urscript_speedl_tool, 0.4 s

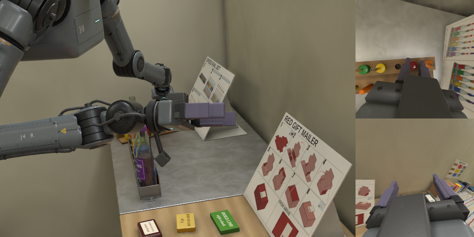R 64 324 957, 96 -3 -28, -26 -47 -84, 94. L -129 700 2216, -9 85 53, 99 0 17, 26. Base. Camera 788, -3 32 95, 100 9 0

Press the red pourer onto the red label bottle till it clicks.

speedl(in_tool([0.000, 0.000, 0.000, 0.00, 0.00, 0.00]), a=5) # right
rq_move(0) # right
speedl(in_tool([-0.026, -0.001, 0.041, 0.00, 0.00, 0.00]), a=5) # left
rq_move(186) # left
set_base([0.000, 0.000, 0.000])
